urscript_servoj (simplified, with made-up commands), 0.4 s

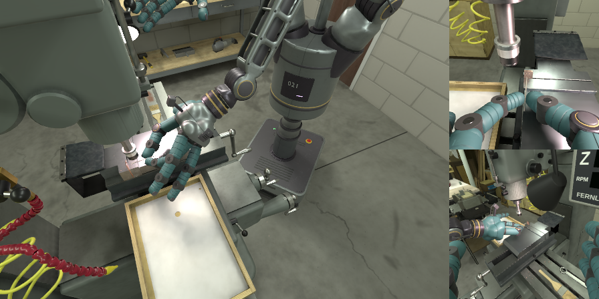R joints 56 -10 2 144 93 57 -53, 538 -412 1366, 92 26 -28, 23 -96 -13, 202, tips 0 -119 232, 37 116 235, 0 116 235, -37 116 235. L joints -34 62 -21 92 157 28 -74, 932 -245 1122, 73 -50 -47, -56 -83 1, 0, tips 0 17 231, 37 -137 226, 0 -11 233, -37 -138 226. Torso joints 219. Camera 1185 169 1671, -54 -32 -77, -49 87 -2
right: servoj([0.9693, -0.1690, 0.0291, 2.5119, 1.6280, 0.9953, -0.9326])
right: rq_move(0)
right: set_thumb([0.000, -0.119, 0.232])
right: set_index([0.037, 0.116, 0.235])
right: set_middle([0.000, 0.116, 0.235])
right: set_ring([-0.037, 0.116, 0.235])
left: servoj([-0.5999, 1.0791, -0.3749, 1.6055, 2.7344, 0.4835, -1.2910])
left: rq_move(255)
left: set_thumb([0.000, 0.017, 0.231])
left: set_index([0.037, -0.137, 0.226])
left: set_middle([0.000, -0.011, 0.233])
left: set_ring([-0.037, -0.138, 0.226])
set_torso([0.219])

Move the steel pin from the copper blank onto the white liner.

right: servoj([0.9690, -0.1689, 0.0295, 2.5120, 1.6293, 0.9943, -0.9333])
left: servoj([-0.6091, 1.0373, -0.3906, 1.6826, 2.7313, 0.5175, -1.2971])
left: set_thumb([0.000, 0.015, 0.231])
left: set_index([0.037, -0.142, 0.224])
left: set_middle([0.000, -0.008, 0.232])
left: set_ring([-0.037, -0.142, 0.224])
